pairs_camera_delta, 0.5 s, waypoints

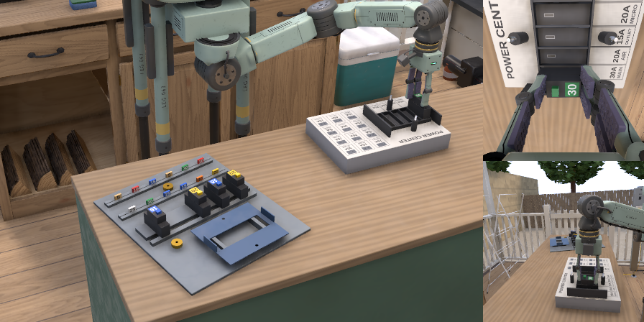R 509 -187 2103, 0 84 54, -40 -50 77, 44. Base. Camera 2005, 2 -83 -56

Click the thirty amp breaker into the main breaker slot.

position x=+1 y=+4 z=-1 rotation rx=+1.7 ry=-0.3 rz=+0.5 grip=-9 | base forward=+0 left=+0 turn_left=+0.0
